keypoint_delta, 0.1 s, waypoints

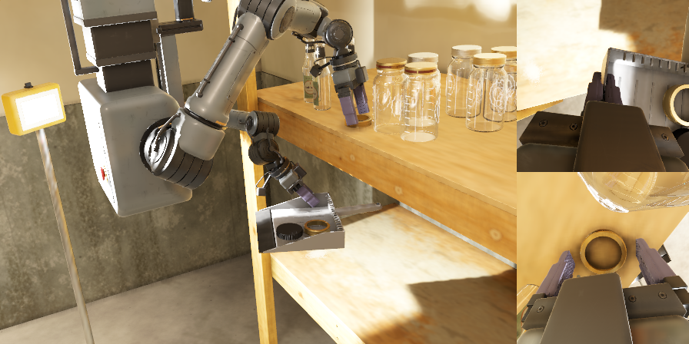R 222 401 1362, 21 97 -11, -43 0 -90, 94. L 106 678 1455, 64 77 0, 4 -4 -100, 7. Base. Camera 1004, -3 37 93, 100 8 0

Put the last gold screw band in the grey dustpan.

R500508499487499473514500529 L500499501500500506501499492 B500500500
